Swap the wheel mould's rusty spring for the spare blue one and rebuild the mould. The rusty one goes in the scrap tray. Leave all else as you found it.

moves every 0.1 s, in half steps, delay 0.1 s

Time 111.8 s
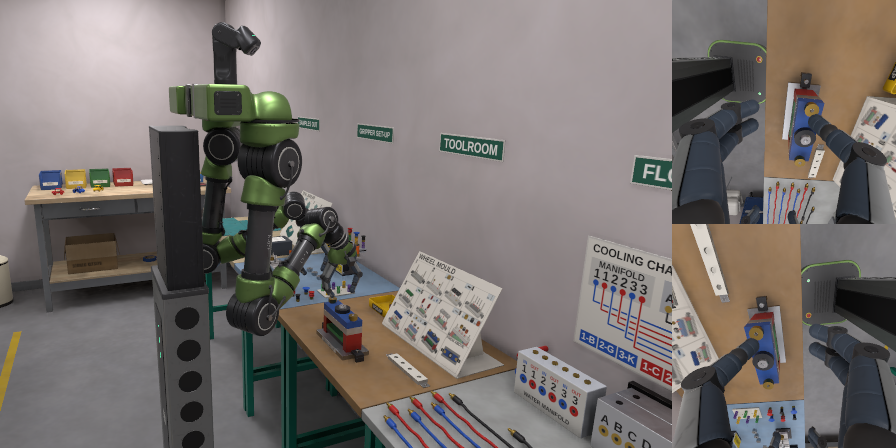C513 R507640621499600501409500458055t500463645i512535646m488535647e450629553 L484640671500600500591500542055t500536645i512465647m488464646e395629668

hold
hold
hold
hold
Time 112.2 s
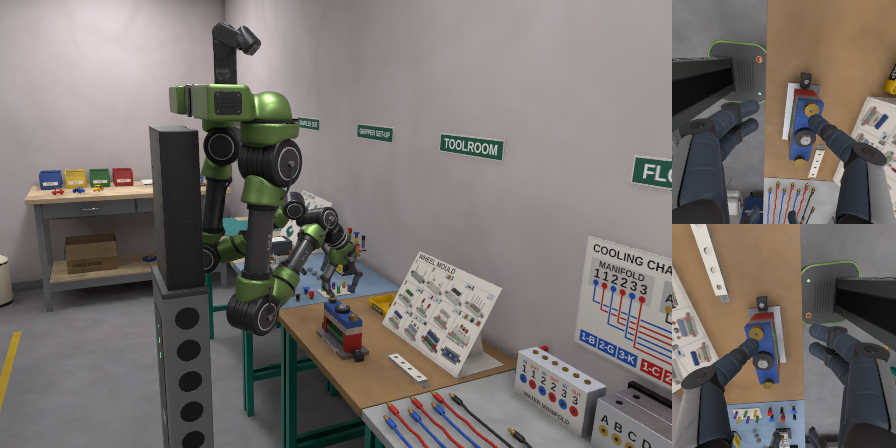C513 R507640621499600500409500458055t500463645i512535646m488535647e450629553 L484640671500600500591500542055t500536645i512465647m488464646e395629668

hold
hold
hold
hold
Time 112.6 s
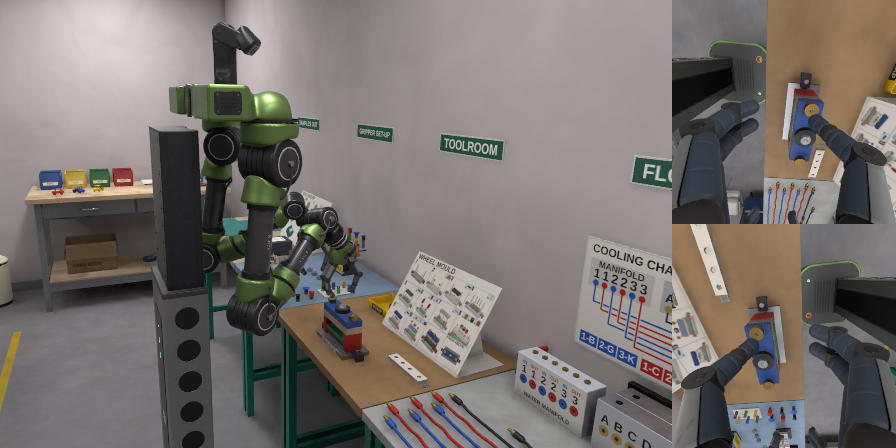C513 R507640621499600500409500458055t500463645i512535646m488535647e450629553 L484640671500600500591500542055t500536645i512465647m488464646e395629668

done
